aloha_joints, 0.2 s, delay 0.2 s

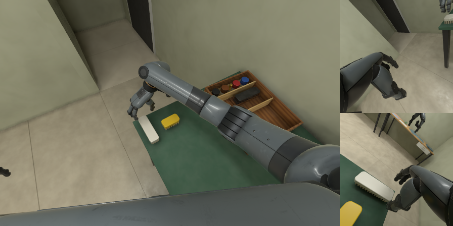R joints 45 8 -44 65 72 -78 -71, 524 75 107, 0 -1 -100, -41 91 0, 66, tips 17 5 124, 27 88 125, 6 88 125, -13 40 67. L joints -52 20 40 137 59 -64 -20, 231 508 208, 0 1 -100, -100 -8 0, 46, tips 16 -4 123, 27 -88 125, 6 -44 75, -13 -40 66. Torso joints 804. Base. Head -6 58. Camera 118 -7 744, 52 -5 -85, -10 -100 0
[-0.913, 0.353, 0.696, 2.388, 1.035, -1.114, -0.341, 0.47, 0.016, -0.004, 0.123, 0.027, -0.088, 0.125, 0.006, -0.044, 0.075, -0.013, -0.040, 0.066, 0.780, 0.142, -0.772, 1.132, 1.248, -1.357, -1.242, 0.69, 0.017, 0.005, 0.124, 0.027, 0.088, 0.125, 0.006, 0.088, 0.125, -0.013, 0.040, 0.067, 0.804, 0.000, 0.000, 0.000, -0.099, 1.018]

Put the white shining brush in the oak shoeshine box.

[-0.913, 0.353, 0.696, 2.389, 1.035, -1.114, -0.341, 0.47, 0.016, -0.004, 0.123, 0.027, -0.088, 0.125, 0.006, -0.044, 0.074, -0.013, -0.040, 0.066, 0.763, 0.131, -0.783, 1.117, 1.242, -1.334, -1.259, 0.69, 0.017, 0.005, 0.124, 0.028, 0.088, 0.125, 0.006, 0.088, 0.125, -0.013, 0.040, 0.066, 0.804, 0.000, 0.000, 0.000, -0.096, 1.018]
